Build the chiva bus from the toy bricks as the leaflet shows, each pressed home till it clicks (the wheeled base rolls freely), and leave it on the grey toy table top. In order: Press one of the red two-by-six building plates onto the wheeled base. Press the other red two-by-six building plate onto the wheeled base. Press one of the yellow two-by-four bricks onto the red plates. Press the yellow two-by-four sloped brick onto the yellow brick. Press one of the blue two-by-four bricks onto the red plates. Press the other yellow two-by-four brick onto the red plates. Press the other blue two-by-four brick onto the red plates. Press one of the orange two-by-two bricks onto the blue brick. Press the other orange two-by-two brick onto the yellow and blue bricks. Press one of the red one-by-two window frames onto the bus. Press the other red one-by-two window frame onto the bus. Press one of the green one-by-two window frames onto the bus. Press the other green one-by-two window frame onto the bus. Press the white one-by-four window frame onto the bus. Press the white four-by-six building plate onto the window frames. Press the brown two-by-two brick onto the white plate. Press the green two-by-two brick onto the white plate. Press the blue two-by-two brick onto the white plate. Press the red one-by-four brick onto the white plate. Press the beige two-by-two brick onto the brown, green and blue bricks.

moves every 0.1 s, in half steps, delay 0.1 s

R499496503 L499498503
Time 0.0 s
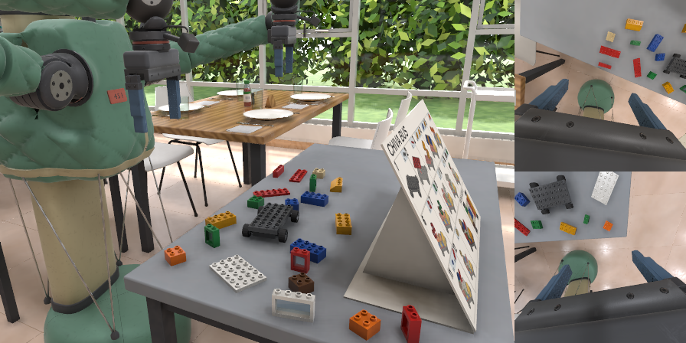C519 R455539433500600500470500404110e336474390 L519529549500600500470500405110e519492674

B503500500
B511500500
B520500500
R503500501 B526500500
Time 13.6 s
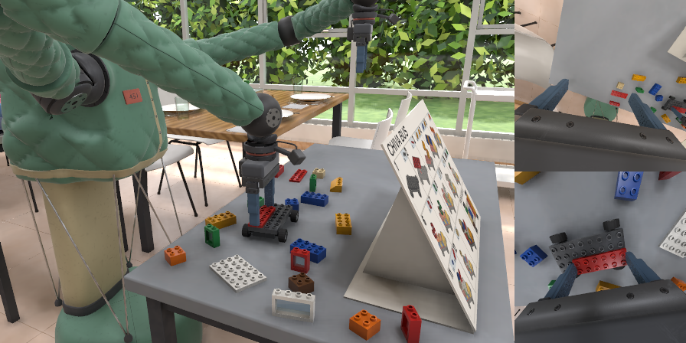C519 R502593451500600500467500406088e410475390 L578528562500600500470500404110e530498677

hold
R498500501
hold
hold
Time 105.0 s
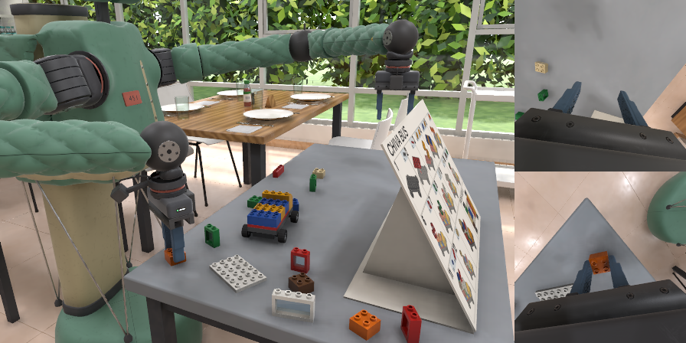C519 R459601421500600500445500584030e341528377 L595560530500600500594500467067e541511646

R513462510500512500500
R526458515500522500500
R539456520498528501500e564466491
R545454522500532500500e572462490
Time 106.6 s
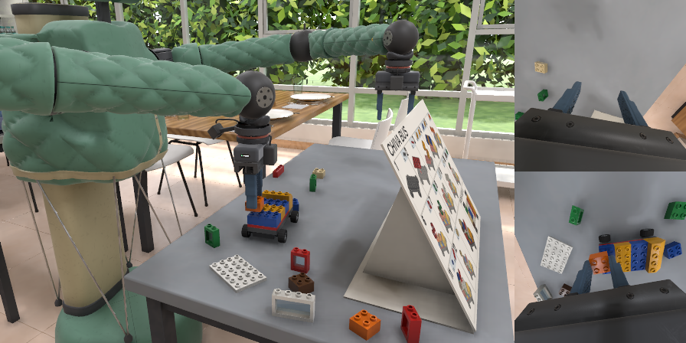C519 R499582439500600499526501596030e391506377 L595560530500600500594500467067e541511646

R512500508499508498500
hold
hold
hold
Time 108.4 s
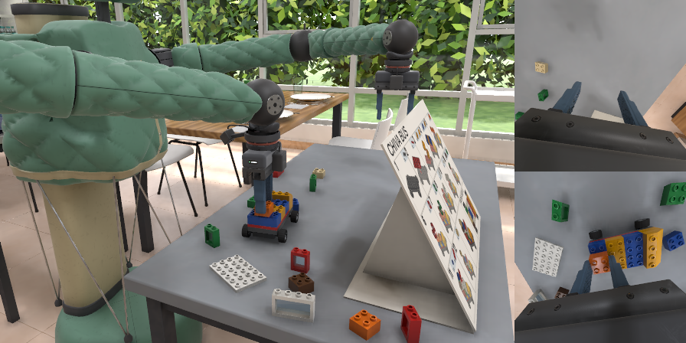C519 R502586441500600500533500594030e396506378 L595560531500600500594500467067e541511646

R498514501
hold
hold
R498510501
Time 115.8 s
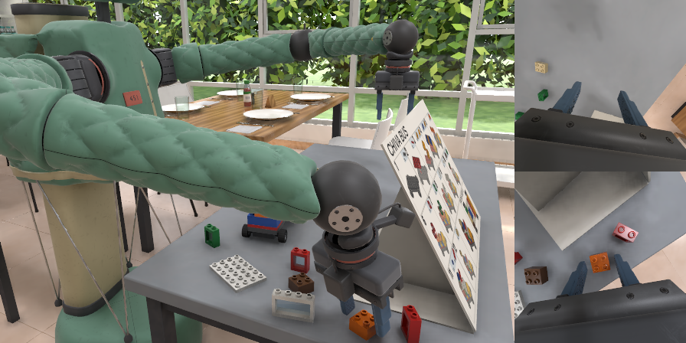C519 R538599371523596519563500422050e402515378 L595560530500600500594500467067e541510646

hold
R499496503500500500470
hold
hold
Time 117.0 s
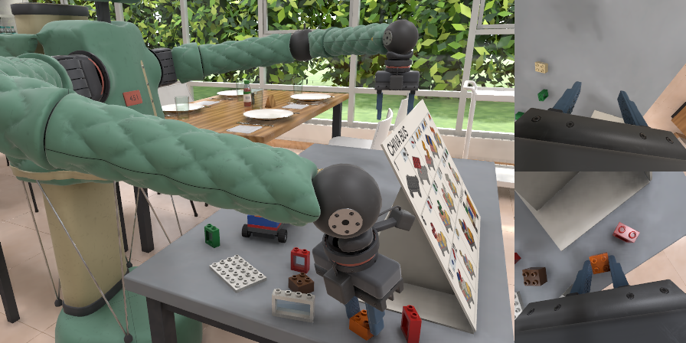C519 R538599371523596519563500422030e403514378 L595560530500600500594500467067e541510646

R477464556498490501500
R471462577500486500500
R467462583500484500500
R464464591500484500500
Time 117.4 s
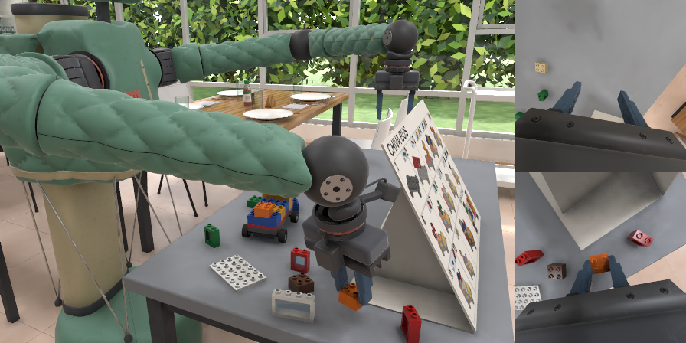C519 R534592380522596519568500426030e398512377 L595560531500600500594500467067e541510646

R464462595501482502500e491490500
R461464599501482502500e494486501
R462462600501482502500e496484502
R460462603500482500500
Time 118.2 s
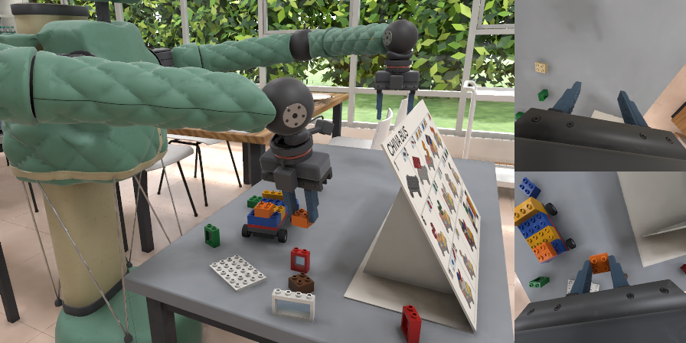C519 R519578419516596523584499445030e388508376 L595560531500600500594500467067e541510646

R462476600502482499500e515486504
R465490592502482499500
R466504585500482500500
R470518570503484501500
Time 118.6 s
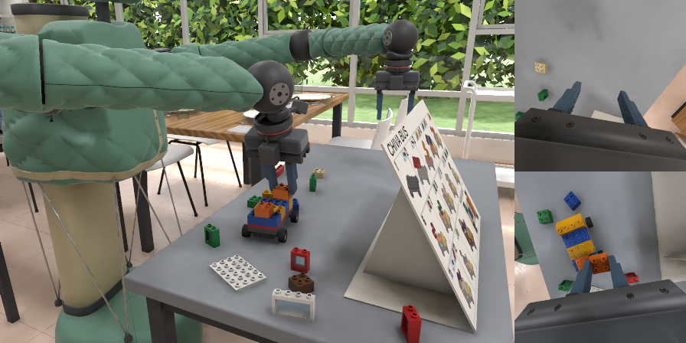C519 R512574440513596525590499457030e388505377 L595560530500600500594500467067e541510646

R477524556503488501500
R486524537502490499500
R491522524500492500500
R495512513
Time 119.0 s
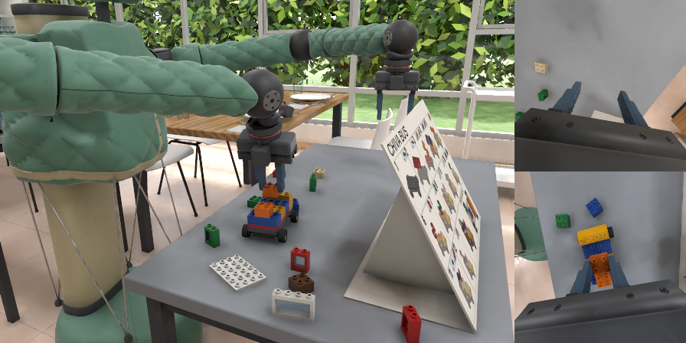C519 R507579451510596528594500466030e391506377 L595560530500600500594500467067e541510646

hold
hold
hold
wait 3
R499502503
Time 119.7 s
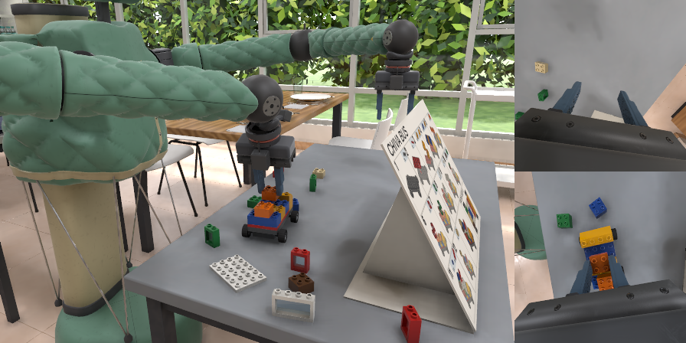C519 R506581453509596528594500467030e392507377 L595560530500600500594500467067e541510646

R497508503
R497512503
R499510503
R499508503
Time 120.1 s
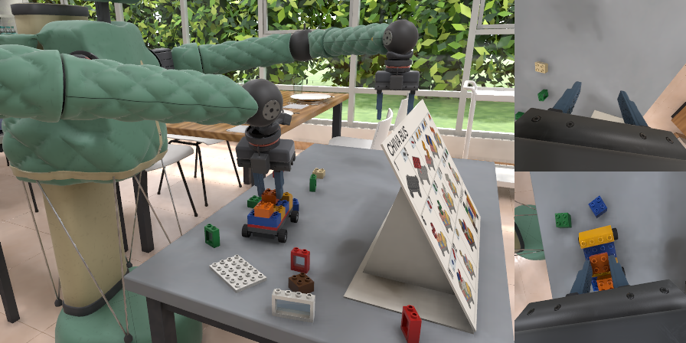C519 R506583453509596528594500467030e392508377 L595560530500600500594500467067e541510646

R498506501
R500502500
R501500502
R501504502
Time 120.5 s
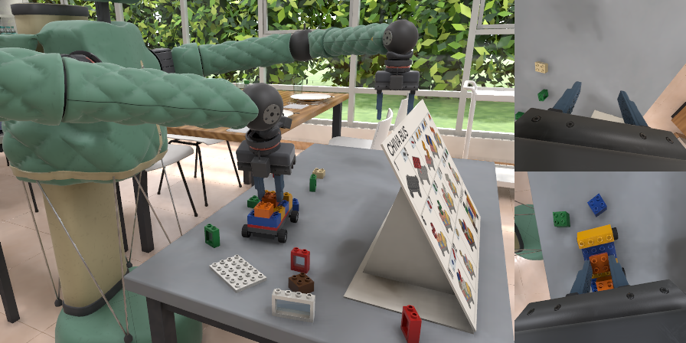C519 R506585453509596528594500467030e392508377 L595560530500600500594500467067e541510646

R499510503e517498503
R498514501
R499514503
R498512501
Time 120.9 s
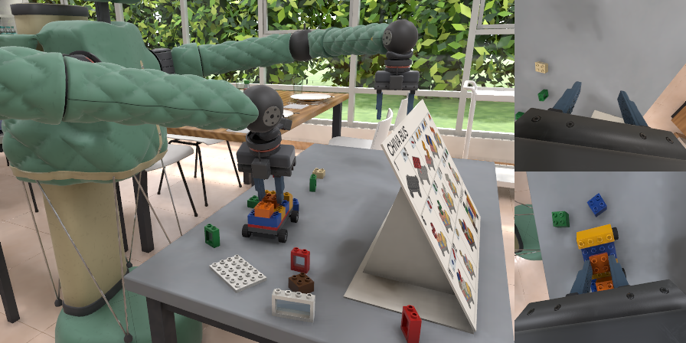C519 R507585453509596528595500467030e393508377 L595560531500600500594500467067e541510646

hold
R498510501
R499506503
R499504503
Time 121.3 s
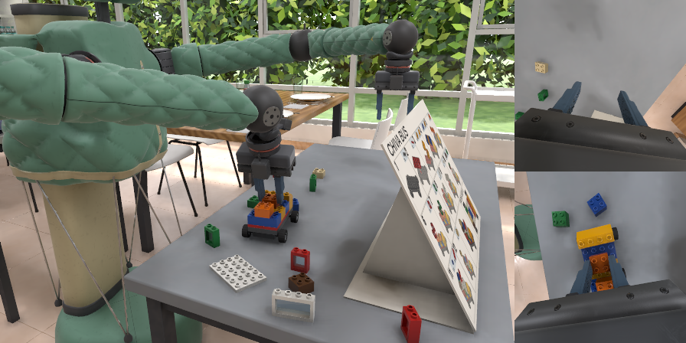C519 R506585453510596528595500467030e393508377 L595560530500600500594500467067e541510645

R499500503
hold
hold
R499500503500500500512
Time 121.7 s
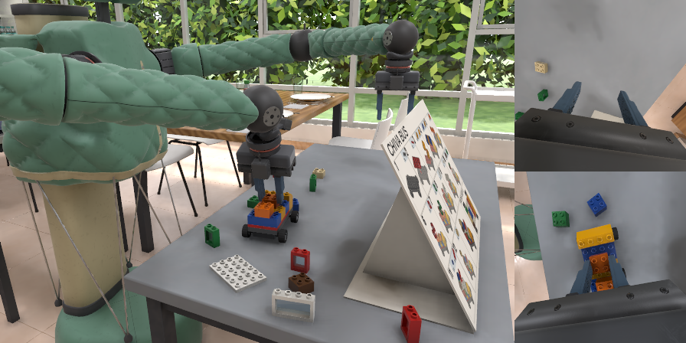C519 R506585453509596528595500467030e393508377 L595560530500600500594500467067e541510646

hold
hold
hold
hold
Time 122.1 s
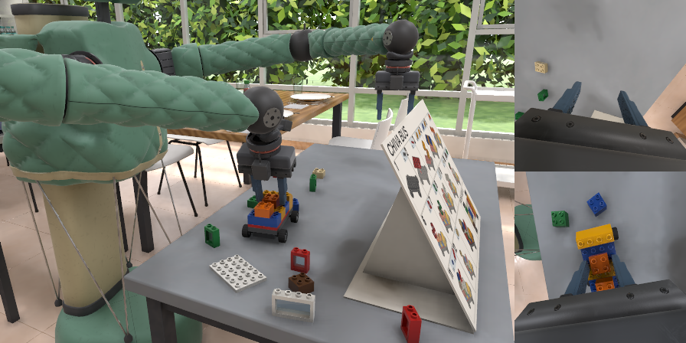C519 R507586453509595528595500467042e393508377 L595560530500600500594500467067e541510646

hold
R499488503
R499478503
R499466503
R498462501497498499492
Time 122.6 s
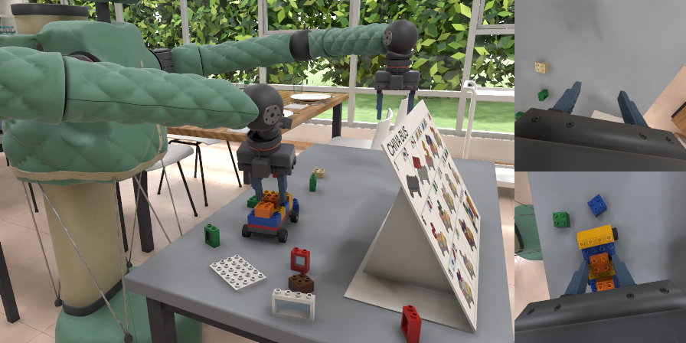C519 R507584453509595528595500467042e393508377 L595560530500600500594500467067e541510646

R502468490497490497500
R504482481494480496500
R507490471491472495500
R508492468490470493500e515492504
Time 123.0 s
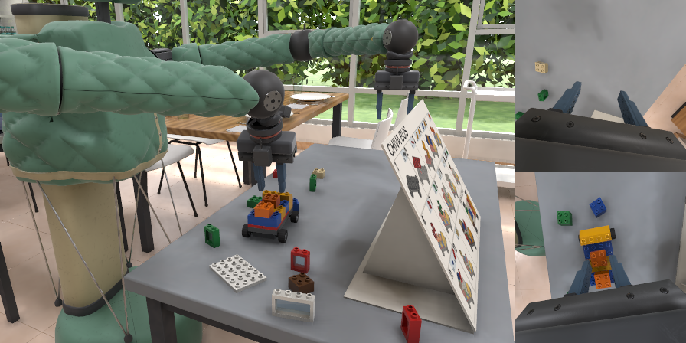C519 R507579451509596527597498474034e392507377 L595560531500600500594500467067e541510646

R509492465490468493500e515492504
R510492463489464494500
R510494463489464494500
R510496463489464496500
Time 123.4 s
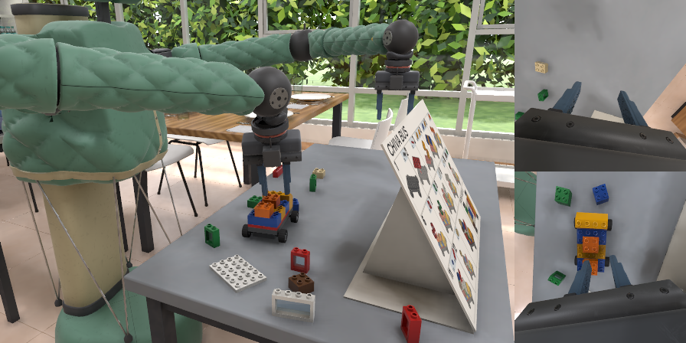C519 R509578443507597522600493498034e392505377 L595560531500600500594500467067e541510646

R510498463489464496500
R510500463489462496500
R509504465489464496500
R509508465489464496500
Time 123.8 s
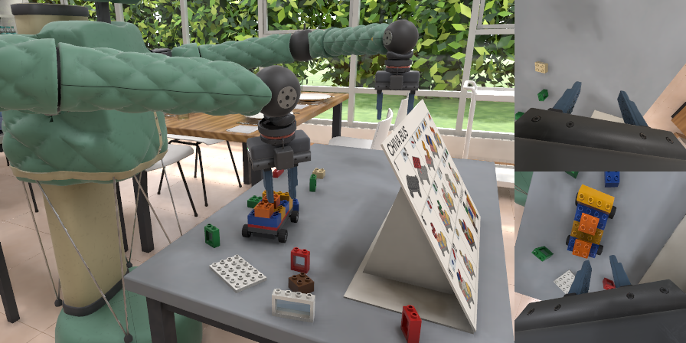C519 R511578435505598517597491524034e393506377 L595560530500600500594500467067e541510646

R509512465490464498500
R510512463490464498500e521498504
R509514465490462498500
R509512465490464498500
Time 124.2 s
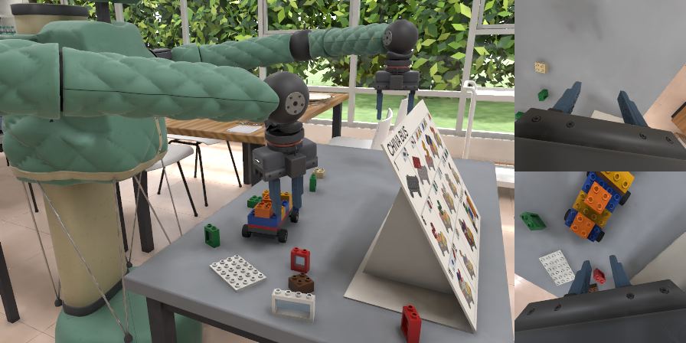C519 R514581427504599511587491549034e394507377 L595560530500600500594500467067e541510646

R509514465491464500500
R509512465491464500500
R507514466492462501500
R508514468492464501500
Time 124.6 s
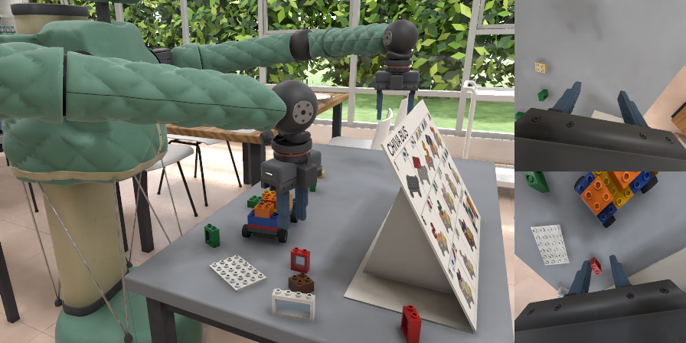C519 R516584419502600506571494571034e396507377 L595560530500600500594500467067e541510646

R507512473494468501500
R505510478494474501500e524498505
R503508483496480500500
R502504490496486500500
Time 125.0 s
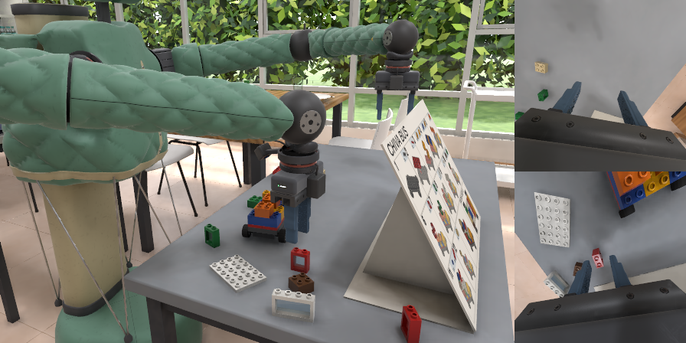C519 R517588413500600502552499585034e397508378 L595560530500600500594500467067e541510646

R500502496
hold
R498496501500500500500
hold
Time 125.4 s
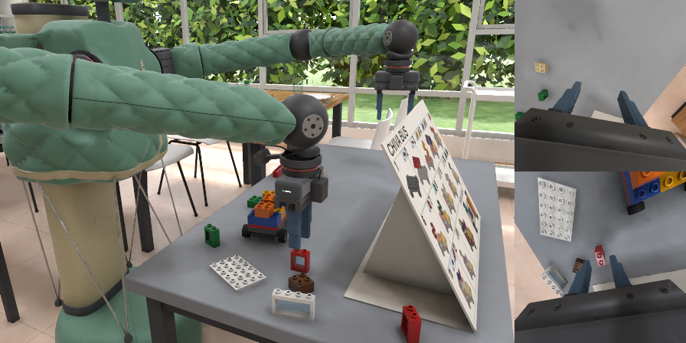C519 R518589411500600500547500589034e398508378 L595560530500600500594500467067e541510646

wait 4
R499502503
R501508502
R501518502
R501522502500498500500
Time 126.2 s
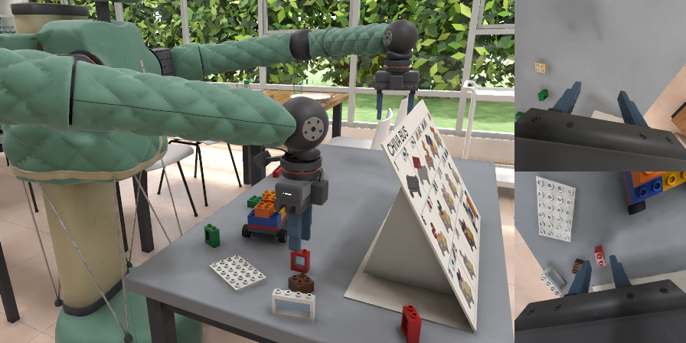C519 R518590411500600500547500588034e398508378 L595560531500600500594500467067e541510646

R498522501
R498518501
R498512501
R499506503
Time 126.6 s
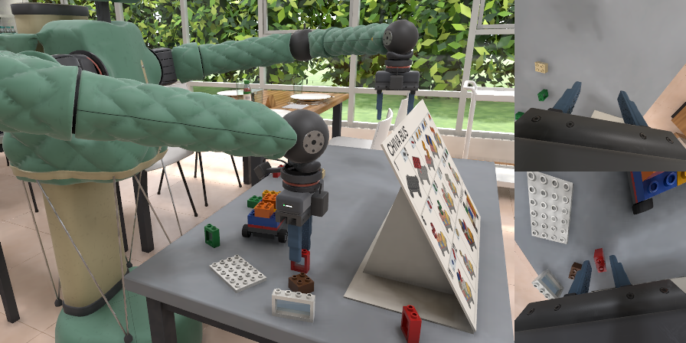C519 R518595411500600500546500589034e399510378 L595560530500600500594500467067e541510646

hold
hold
R499496503500500500473
hold
hold
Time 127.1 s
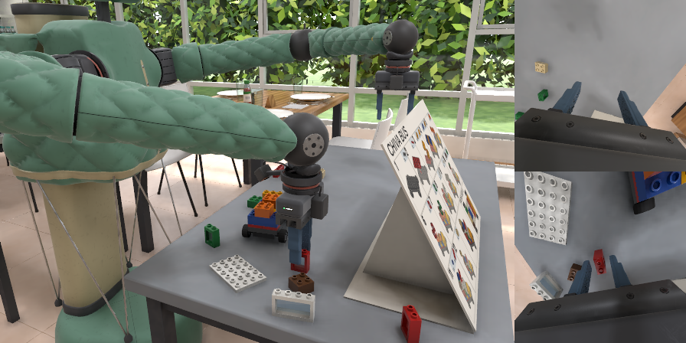C519 R518596411500600500546500589034e399510378 L595560530500600500594500467067e541510646

hold
hold
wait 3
R498486501
R499474503500502500500
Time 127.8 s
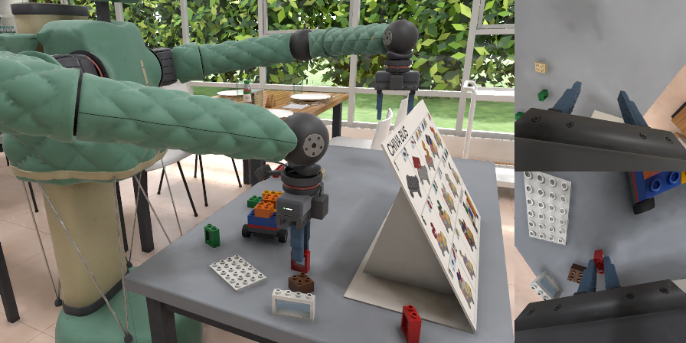C519 R518596411500600500546500589014e399510378 L595560530500600500594500467067e541510646

R493470510500512500500
R488470516500522500500e508490503
R485470520500528500500e506486504
R486468522500532500500
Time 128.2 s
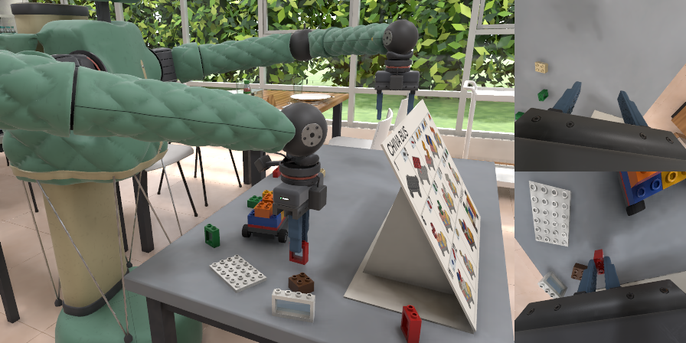C519 R517592413500600500553500585014e398509378 L595560530500600500594500467067e541510646

R483468525498534501500
R482464528500536500500
R482464528500536500500
R482464528500538500500
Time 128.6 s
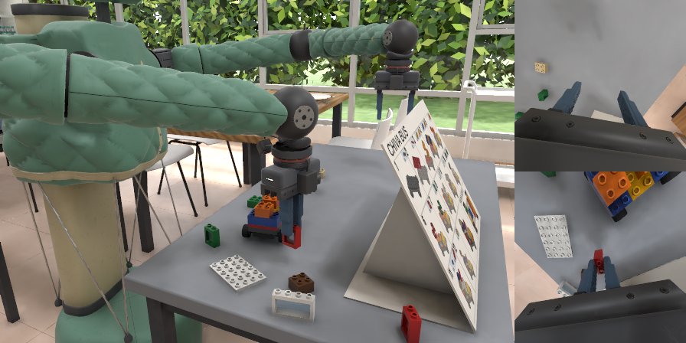C519 R514585417500600500571500570014e396507378 L595560530500600500594500467067e541510646

R484464527500536500500
R482466528500536500500
R482466528500538500500e506484504
R482466528500538500500
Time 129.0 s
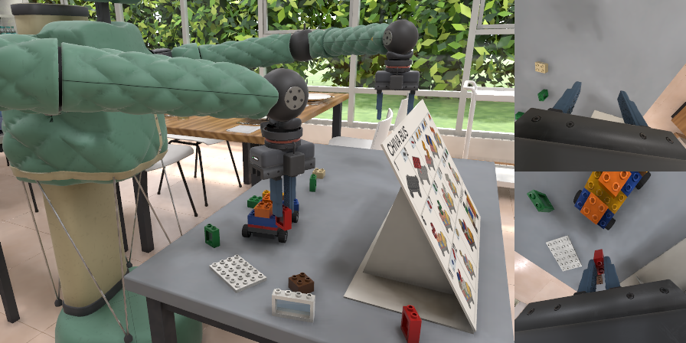C519 R511579423500600500587500549014e393505377 L595560531500600500594500467067e541510646

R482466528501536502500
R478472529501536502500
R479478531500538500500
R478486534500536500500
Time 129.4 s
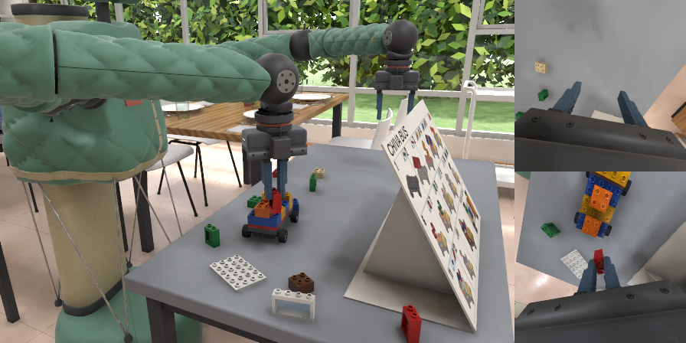C519 R507573428500600500597500524014e392503378 L595560531500600500594500467067e541510646

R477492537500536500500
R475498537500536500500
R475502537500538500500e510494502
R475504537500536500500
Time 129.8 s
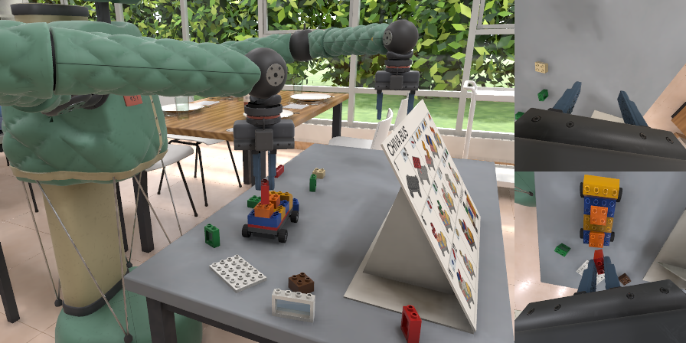C519 R502572435500600500600500497014e390502377 L595560530500600500594500467067e541510646

R479504531500532500500
R482504528500526500500
R486502522500520500500
R489502516500514500500
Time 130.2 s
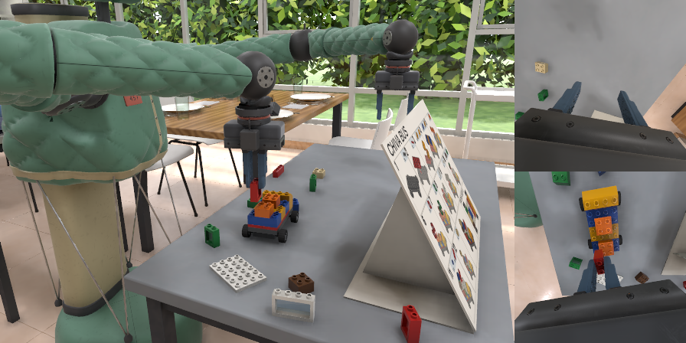C519 R498573441500600500597500474014e390502377 L595560531500600500594500467067e541510646

R493500510
hold
hold
hold
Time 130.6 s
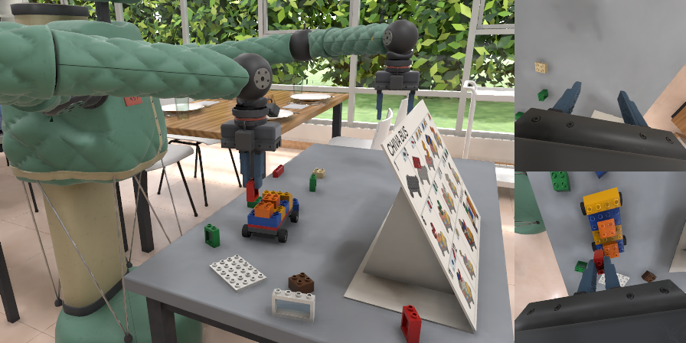C519 R497574443500600500595500468014e390502377 L595560530500600500594500467067e541510646

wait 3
R499500503
R497506503500502500500
R497510503
R499510503
R499508503
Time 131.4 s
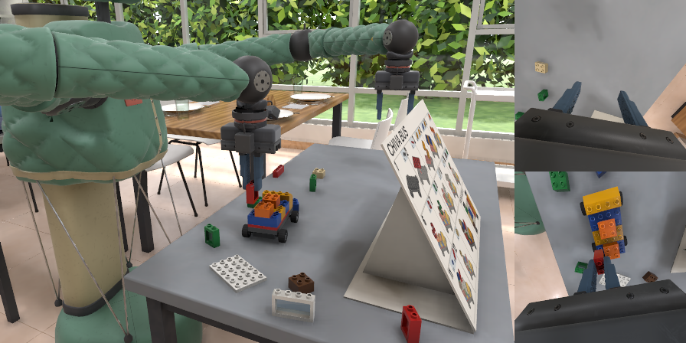C519 R497575443500600500594500467014e390503377 L595560530500600500594500467067e541510646

R499510503
R499510503
R498510501
R498508501
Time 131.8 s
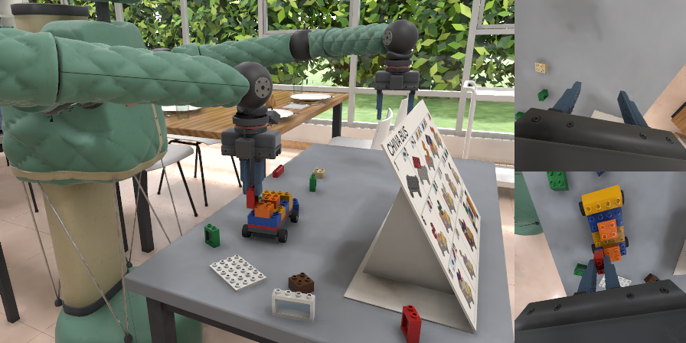C519 R497578443500600500594500467014e391504377 L595560530500600500594500467067e541510646

R499508503
R499506503
R501502502
R501500502e514494502
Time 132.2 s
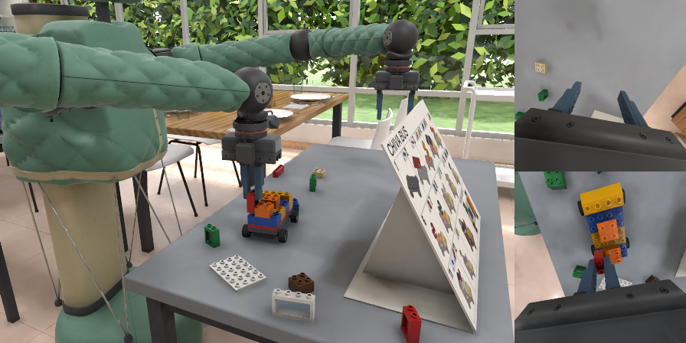C519 R497580443500600500594500467014e391504377 L595560530500600500594500467067e541510646

R501500502
R499504503
R498508501
R498508501
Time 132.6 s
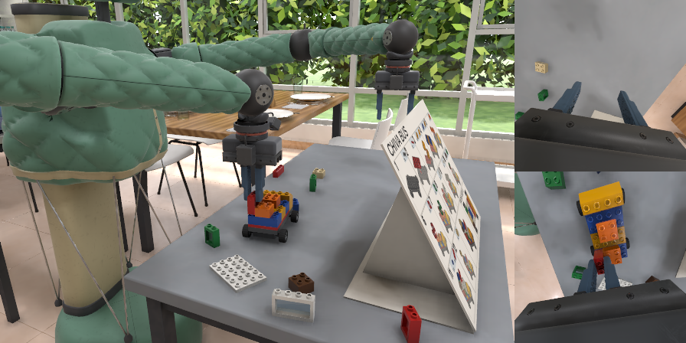C519 R497581443500600500594500467014e391504377 L595560531500600500594500467067e541510646

R498508501
hold
hold
hold
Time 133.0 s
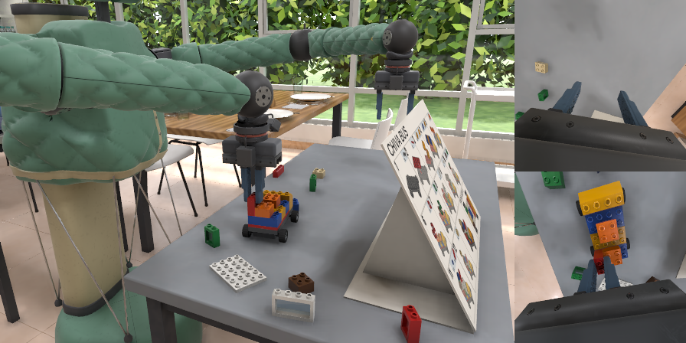C519 R497582443500600500594500467014e391504377 L595560531500600500594500467067e541510646

R498504501
R498502501
R498500501
hold
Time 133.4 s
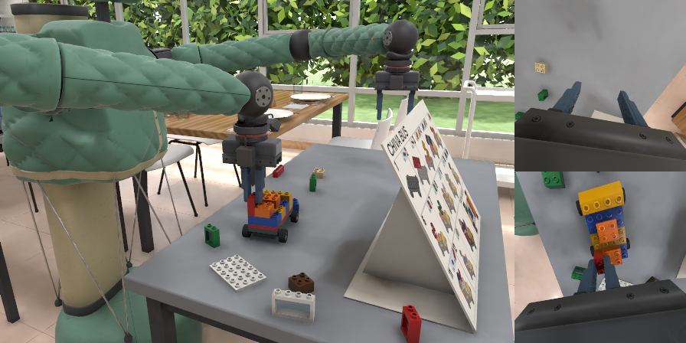C519 R497582443500600500594500467014e391504377 L595560530500600500594500467067e541510646

hold
hold
R499500503500500500512
hold
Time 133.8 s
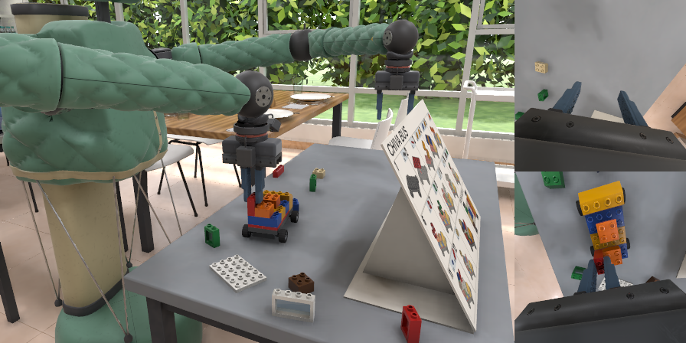C519 R497582443500600500594500467014e391504377 L595560530500600500594500467067e541510646

hold
hold
hold
hold
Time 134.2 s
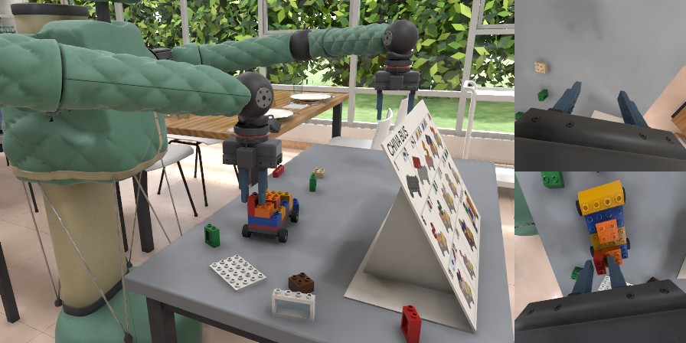C519 R497582443500600500594500467026e391504377 L595560530500600500594500467067e541510646

R499486503
R499476503
R499464503
R497460497500500500508
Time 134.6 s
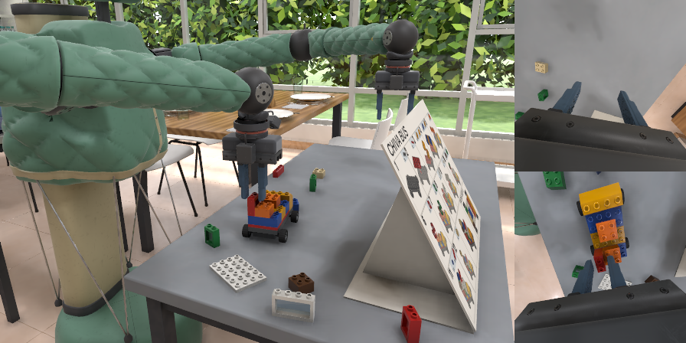C519 R497580443500600500594500467026e391504377 L595560530500600500594500467067e541510646

R493464470500498500500
R488476438504494500500e463510495
R486482414506494499500e448516492
R486480405506492499500
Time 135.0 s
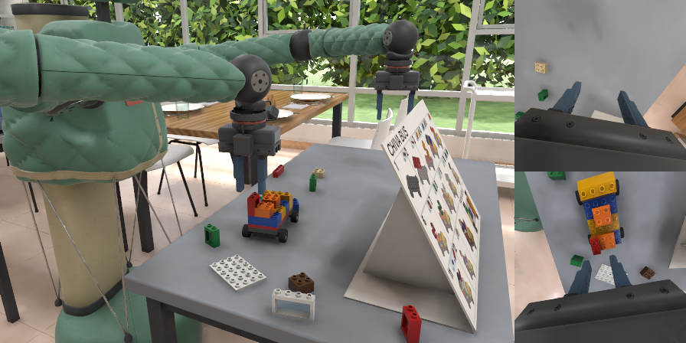C519 R496574435500600502595501470034e385504376 L595560530500600500594500467067e541510646

R494480402506492499500
R501480394506492499500
R510478395506492499500
R520476393506492499500e504498500
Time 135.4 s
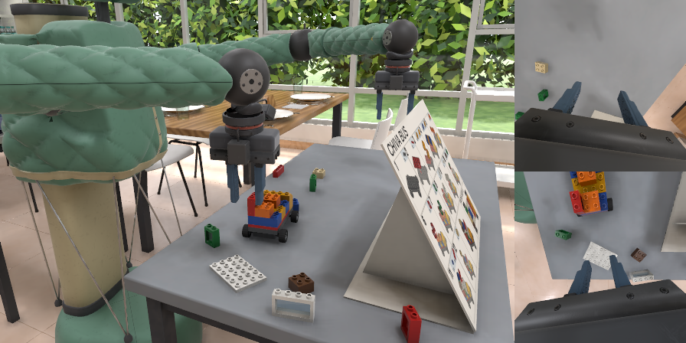C519 R495570413500600507597501475034e374509375 L595560531500600500594500467067e541510646

R531476398506492499500
R542474402506492499500
R555478412506492499500
R568476417506492499500
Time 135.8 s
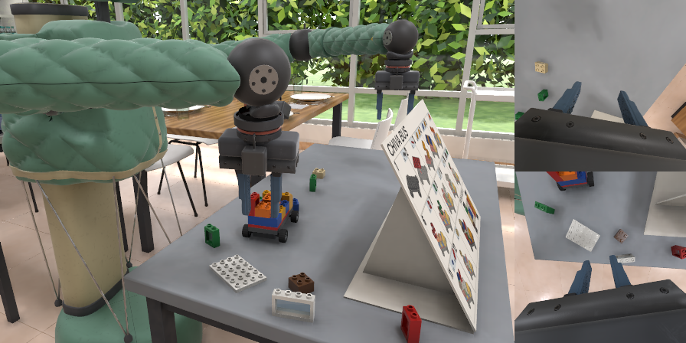C519 R502566392500599513598503481034e374509375 L595560531500600500594500467067e541510646

R578476430505492498500e591474512
R585482440507492497500e606474516
R589492449507492497500
R590508460505492498500
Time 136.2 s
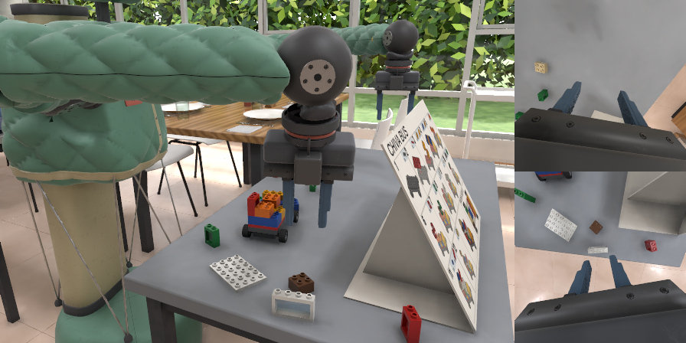C519 R519563377500598520599503487034e389504377 L595560530500600500594500467067e541510646

R589528469505492498500
R589544478505492498500
R583564485507492497500
R575574491507492497500e612538535
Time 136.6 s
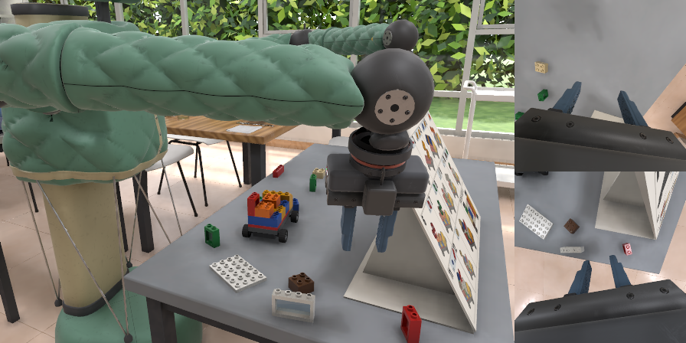C519 R537570370500597525600502493034e410505381 L595560530500600500594500467067e541510646

R563574494505494496500
R552558499503494497500
R538544501
R525532502502498499500
